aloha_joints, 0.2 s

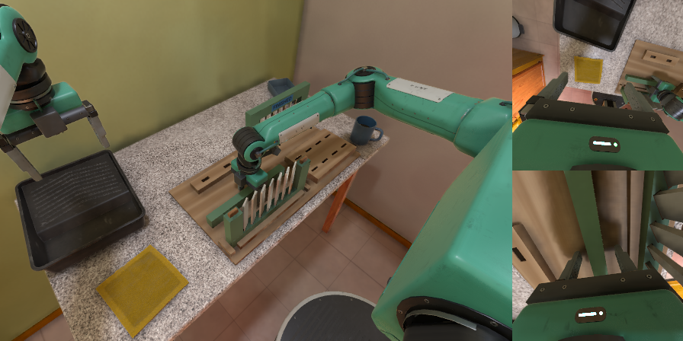R joints 77 21 -97 93 -103 79 -13, 563 -29 33, 0 0 -100, -100 4 0, 64. L joints 104 43 -89 77 98 -103 35, 680 319 352, 0 0 -100, 0 -100 0, 110. Torso joints 604. Camera 201 340 701, 45 -50 -74, -72 -70 3
[1.820, 0.749, -1.556, 1.340, 1.706, -1.790, 0.609, 1.00, 1.348, 0.360, -1.696, 1.621, -1.796, 1.384, -0.233, 0.58, 0.604]

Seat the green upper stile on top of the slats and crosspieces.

[1.820, 0.749, -1.556, 1.340, 1.706, -1.790, 0.609, 1.00, 1.345, 0.359, -1.698, 1.619, -1.800, 1.381, -0.233, 0.58, 0.605]
